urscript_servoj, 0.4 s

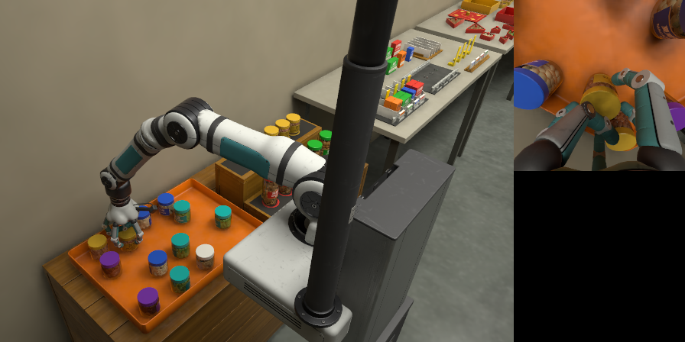R joints -11 76 63 0 41 -66, 697 125 64, 0 0 -100, 22 97 0, 61, tips 0 28 100, 41 -14 147, 26 35 147, -26 35 147, -41 -14 147. Torso joints 781. Base. Camera -276 656 1141, 50 -62 -61, -76 -65 4
servoj([-0.1929, 1.3249, 1.1007, 0.0000, 0.7130, -1.1519])
rq_move(157)
set_thumb([0.000, 0.028, 0.100])
set_index([0.041, -0.014, 0.147])
set_middle([0.026, 0.035, 0.147])
set_ring([-0.026, 0.035, 0.147])
set_little([-0.041, -0.014, 0.147])
set_torso([0.781])
set_base([0.000, 0.000, 0.0000])

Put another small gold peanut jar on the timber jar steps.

rq_move(196)
set_index([0.022, -0.007, 0.145])
set_middle([0.018, 0.025, 0.146])
set_ring([-0.019, 0.026, 0.146])
set_little([-0.023, -0.008, 0.145])
set_base([0.000, 0.000, 0.0001])
